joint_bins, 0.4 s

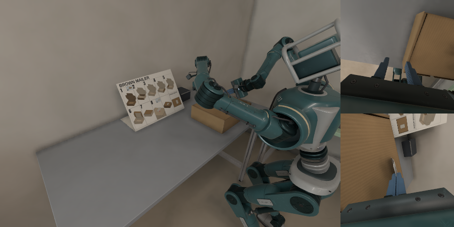R joints 135 13 -112 127 -112 78 28, 435 -20 172, 82 -2 -58, 58 -1 82, 0. L joints 124 40 -106 91 -58 102 -133, 440 203 190, -14 1 -99, -4 -100 0, 44. Torso joints 267. Base. Camera -80 896 624, 65 -56 -52, -66 -75 -2

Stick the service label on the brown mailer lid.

131 126 133 132 133 132 131 5 128 128 128 128 128 128 128 101 128 128 128 128
